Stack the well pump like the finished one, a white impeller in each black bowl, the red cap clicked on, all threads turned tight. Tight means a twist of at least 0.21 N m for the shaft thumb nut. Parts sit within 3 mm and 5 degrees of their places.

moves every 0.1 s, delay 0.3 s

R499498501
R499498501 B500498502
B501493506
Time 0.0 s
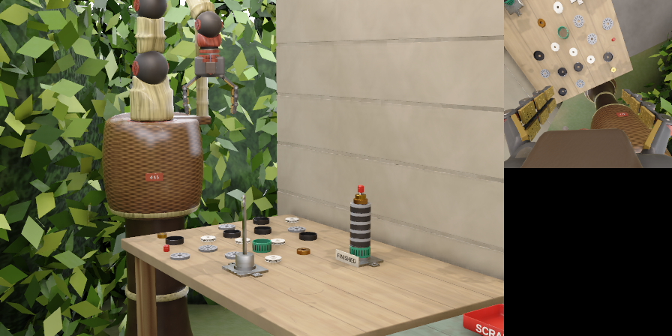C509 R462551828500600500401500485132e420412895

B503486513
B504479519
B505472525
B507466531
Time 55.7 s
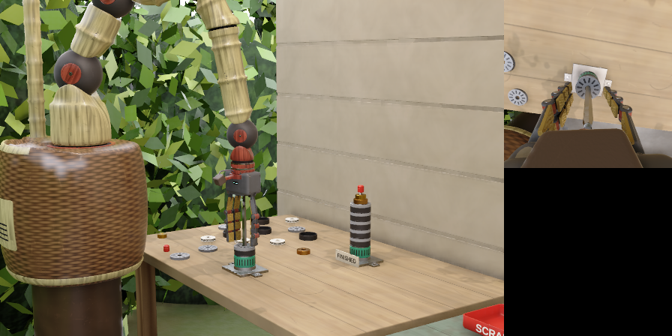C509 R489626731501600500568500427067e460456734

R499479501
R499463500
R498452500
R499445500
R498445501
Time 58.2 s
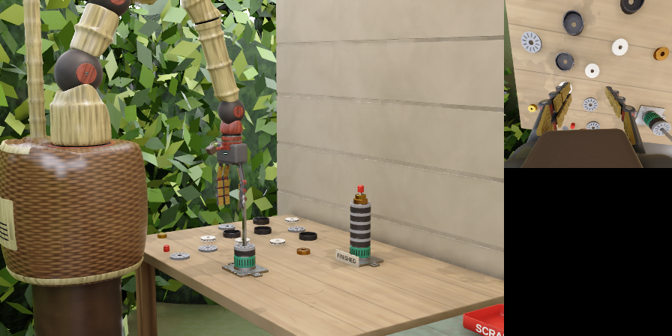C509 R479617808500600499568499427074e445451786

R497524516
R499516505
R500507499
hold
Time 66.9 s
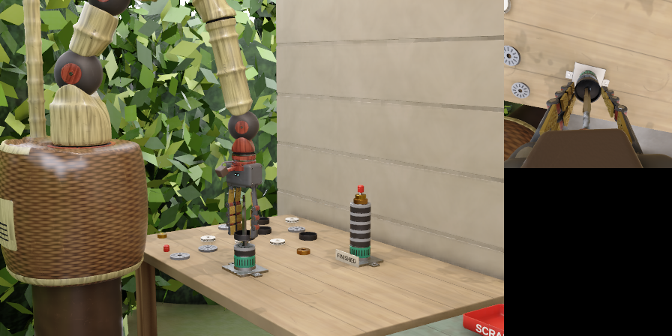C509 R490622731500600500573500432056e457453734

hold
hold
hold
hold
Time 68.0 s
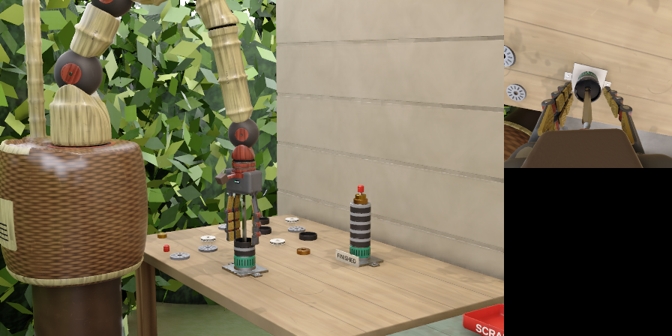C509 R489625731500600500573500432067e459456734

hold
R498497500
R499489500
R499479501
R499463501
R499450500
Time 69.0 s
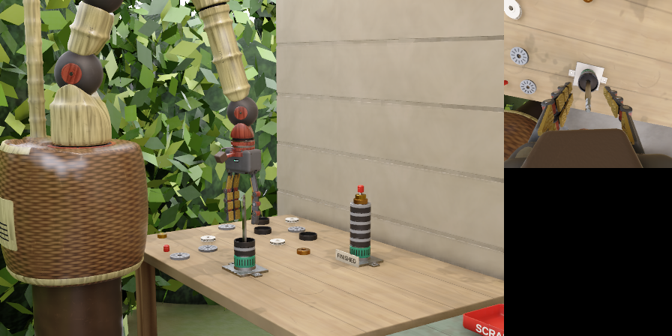C509 R489608731501600500573500432067e450444735

R499488530
R498506541
R497519548
R496524551500500500496
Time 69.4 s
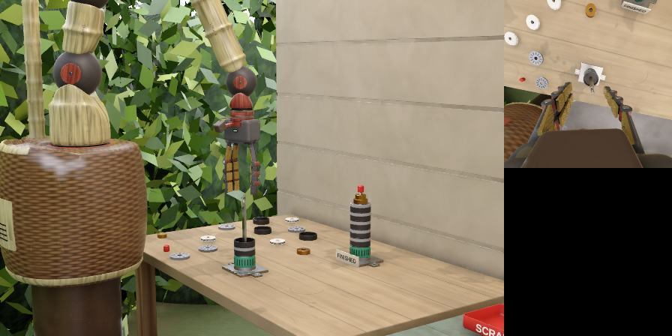C509 R489591736501600500573499432067e437431738

R495526551
R496525551
R496525551
R496526551
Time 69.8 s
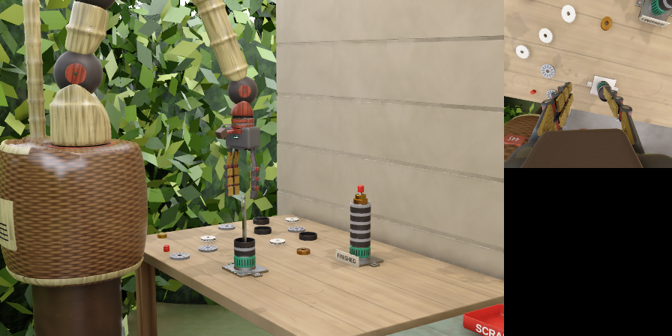C509 R489600757500600499573499432067e442436749

R496526551
R497526550
R497528549
R497530547
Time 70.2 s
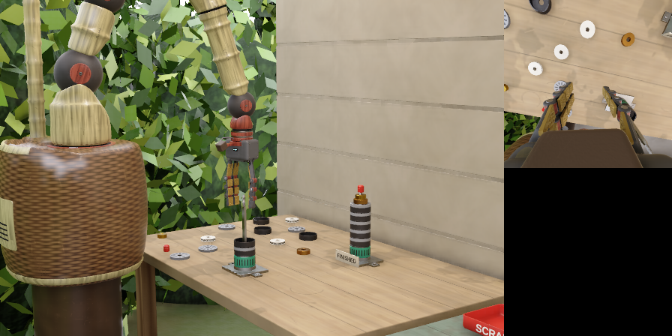C509 R488611779500600499573499432063e448445764

R497532540
R498532531
R499526517
R500517506
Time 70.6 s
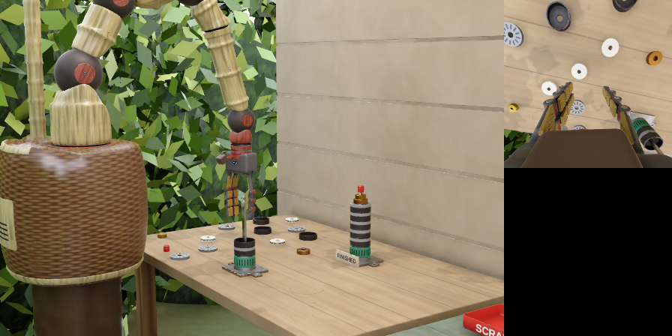C509 R487624800500600499573499432063e451456780

R500508500
hold
hold
R499499499
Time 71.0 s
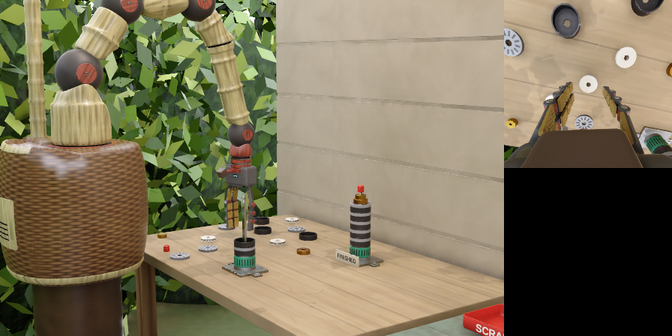C509 R487634807500600499573500432063e454466788

hold
hold
hold
hold
R500498498
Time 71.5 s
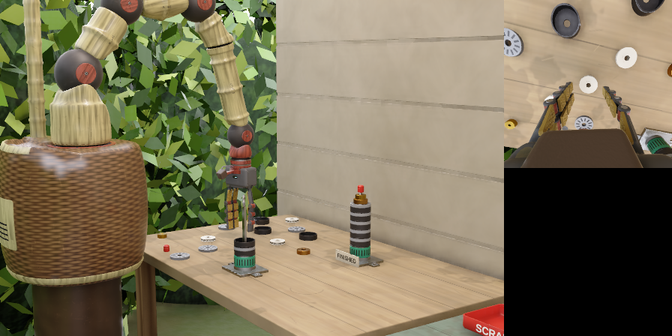C509 R487634807500600500573500432063e454467788

R500498497
hold
hold
R500499499
hold
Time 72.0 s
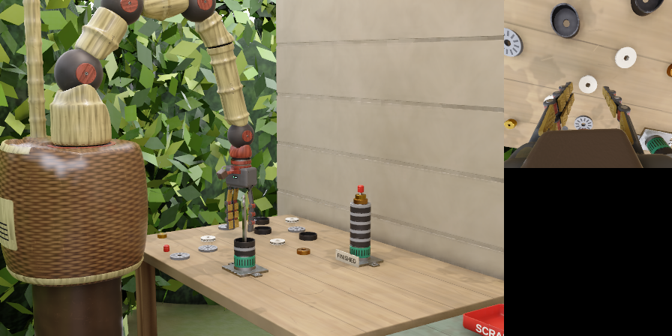C509 R487634806500600500573500432063e455467787

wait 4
R500504499500495500500
R500510500500490500500
R499516500500487500500
R500516500501486500500
R500513499501491500500
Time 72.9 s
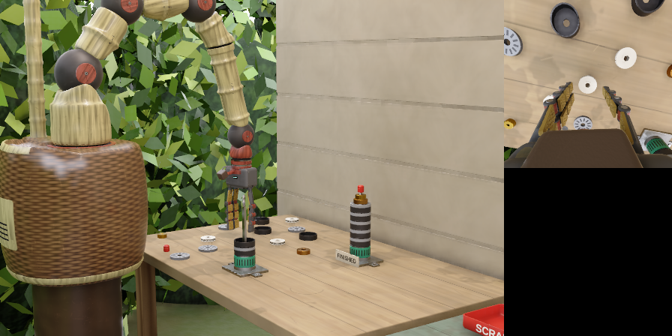C509 R487635806500600500575500434063e455468787

R500507498
R499502498
hold
hold
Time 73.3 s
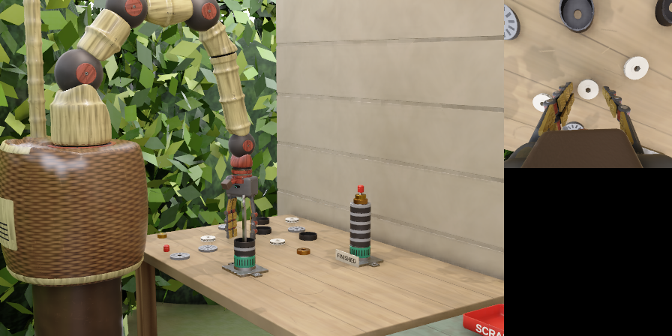C509 R487642807500600500585500448063e457474789

R500499499500500500479
hold
hold
Re505500505
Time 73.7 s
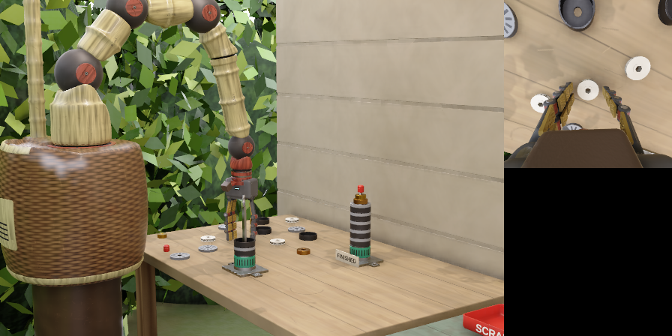C509 R487643806500600500585500448063e458475789

R499498499
hold
hold
hold
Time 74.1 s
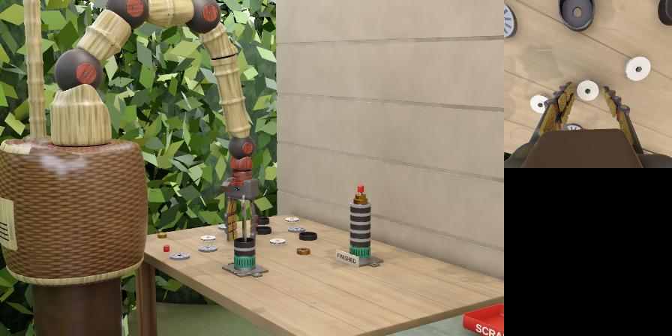C509 R487643807500600500585500448060e458475789

hold
R500498499500500500496
hold
hold
hold
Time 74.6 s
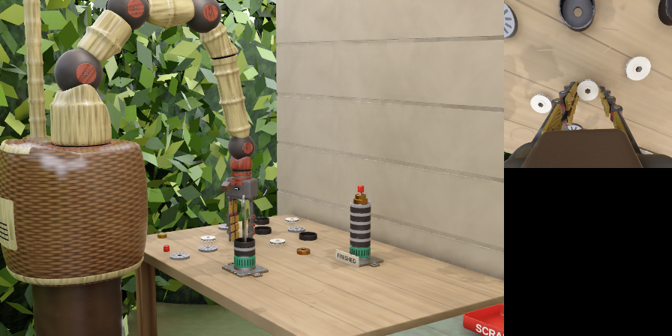C509 R487643807500600500585500448045e458475789

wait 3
R499491497
R499481494
R501470484500503500500
R501462473500505500500
R502460463500507500500
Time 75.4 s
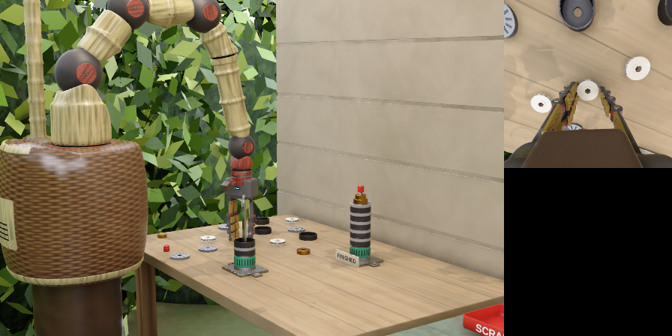C509 R487642806500600500585500448045e458474789

R501463458500508500500
R501466455500509500500
R502467455499509500500
R502468455499509501500
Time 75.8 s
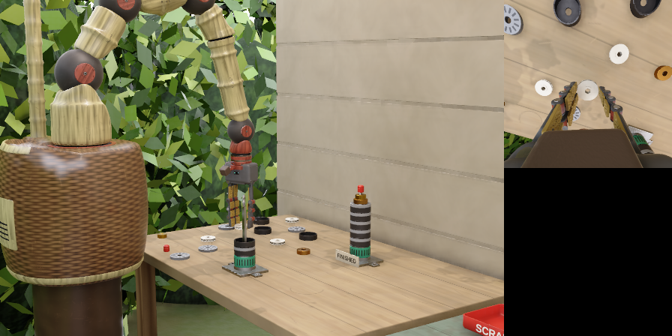C509 R487628796500600501582500443045e455460780

R502468455499508501500
R502467454499508500500
R501467454499509500500
R501468454499509500500
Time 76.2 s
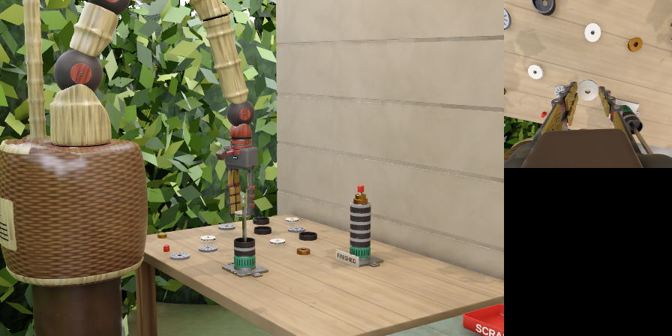C509 R488614777500600501574500432045e450447765

R501468455499508501500
R502468455499508501500
R502469455499509500500
R501473457499508500500
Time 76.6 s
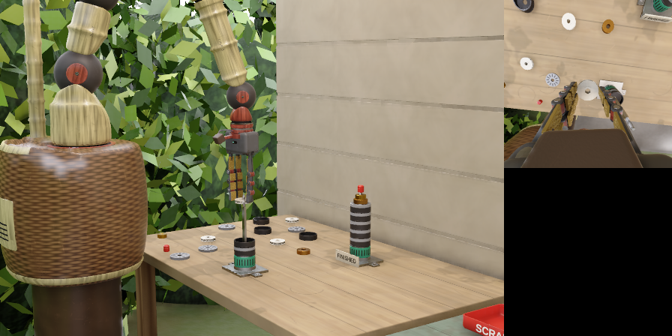C509 R488600758501600501565500424045e443437751

R500479462499506501500
R500491474
R501500486
R500503495
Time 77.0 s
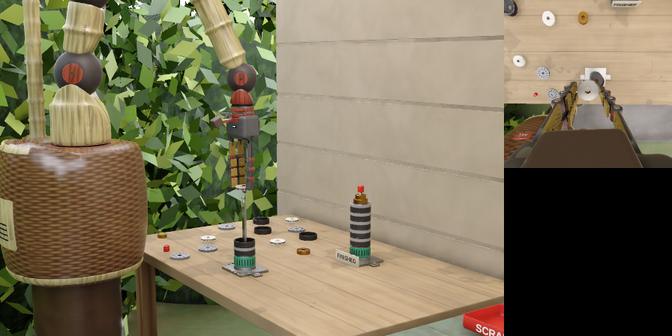C509 R489588739501600501555501417045e435429740

R499500499499500499500
hold
R498498500
hold
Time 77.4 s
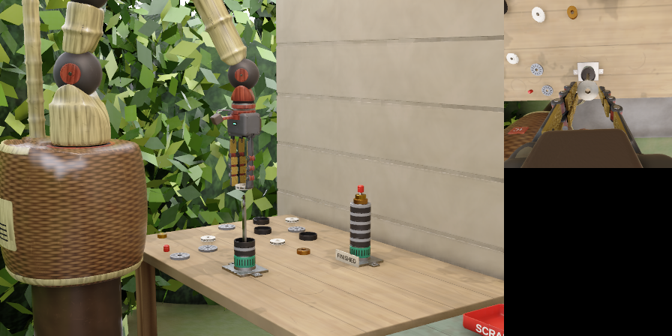C509 R489587731499600501553501415045e435429736

hold
hold
R499499501
hold
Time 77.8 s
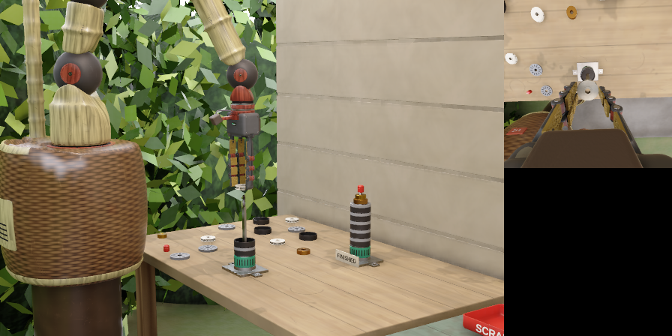C509 R489587731500600500553500415045e434429736

R498498501
hold
hold
R498503500
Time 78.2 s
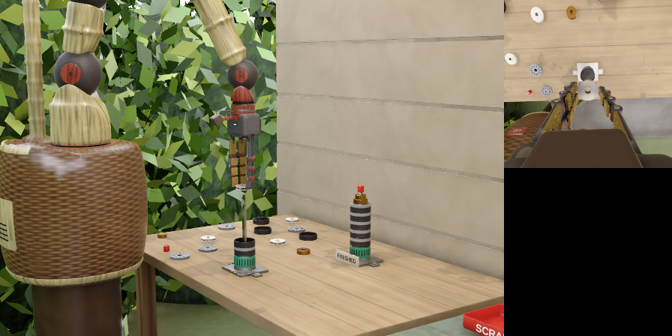C509 R490587731500600500553500415045e435429736

R498509500
R498513500
R499514501
R498516501
